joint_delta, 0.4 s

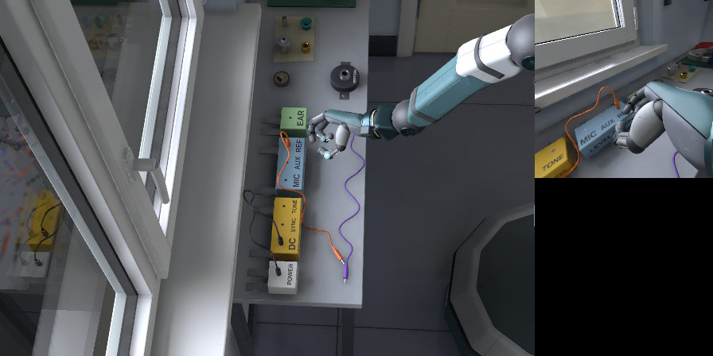R joints 0 26 126 -30 66, 642 38 71, 55 55 -63, 69 -73 -3, 9, tips 18 30 106, 18 64 108, 6 43 74. Torso joints 478. Camera 400 1032 1766, 17 -46 -87, -97 -22 -7

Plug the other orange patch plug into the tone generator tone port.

R428425516624317501t500500500i500500500m500500500
